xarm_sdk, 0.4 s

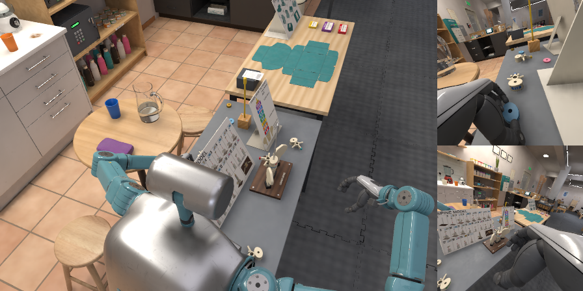R 488 -312 1117, -21 43 -88, 82 57 9, 58, tips 15 10 124, 24 83 125, 6 84 125. L 552 404 722, 27 -35 -90, -80 -60 0, 25, tips 16 -19 107, 16 -74 107, 6 -43 71. Base. Camera -221 -384 1988, 55 44 -71, 60 -80 -4
right.set_servo_cartesian([488.3, -311.9, 1117.0, 174.4, -27.9, 127.6])
right.set_gripper_position(518)
right.move_thumb(15.3, 9.9, 124.5)
right.move_index(24.0, 83.1, 125.3)
right.move_middle(6.4, 83.6, 125.2)
left.set_servo_cartesian([551.9, 403.8, 721.7, -179.9, -26.0, -52.9])
left.set_gripper_position(221)
left.move_thumb(16.4, -19.0, 106.5)
left.move_index(16.4, -74.5, 107.2)
left.move_middle(6.3, -43.4, 71.4)
base.move(0.0, 0.0, 0.0)

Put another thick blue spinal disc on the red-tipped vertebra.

right.set_servo_cartesian([488.5, -311.7, 1117.0, 174.4, -27.9, 127.6])
right.set_gripper_position(520)
right.move_thumb(14.5, 10.0, 124.4)
right.move_index(24.0, 83.0, 125.3)
right.move_middle(6.3, 82.9, 125.2)
left.set_servo_cartesian([551.9, 403.8, 731.7, -180.0, -26.0, -52.8])
left.set_gripper_position(89)
left.move_thumb(16.4, -24.5, 105.5)
left.move_index(17.4, -68.9, 106.2)
left.move_middle(6.3, -43.5, 67.0)
